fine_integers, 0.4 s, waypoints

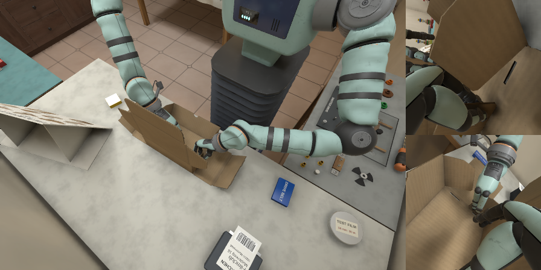R 443 -100 79, 0 0 -100, 7 100 0, 81, tips 13 -11 103, 18 88 105, 4 91 104. L 454 38 26, 48 4 -88, -8 100 -1, 0, tips 12 -32 104, 17 -40 105, 5 -42 104. Base. Camera 660 216 684, -39 -31 -87, -59 80 -2
44285,-10012,7905,1050,31360,42,8060,1262,-1110,10278,1773,8799,10459,361,9057,10445,45375,3776,2567,-1130,26407,214,0,1164,-3186,10367,1744,-4046,10495,511,-4159,10407,0,0,0

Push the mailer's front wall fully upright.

36773,-13048,10526,1779,31397,56,8060,1258,-1247,10209,1750,9005,10360,361,9167,10408,45341,3859,1922,-1136,26501,273,0,1970,-6586,8337,1489,-1597,9009,432,-3251,9950,0,-18,-3
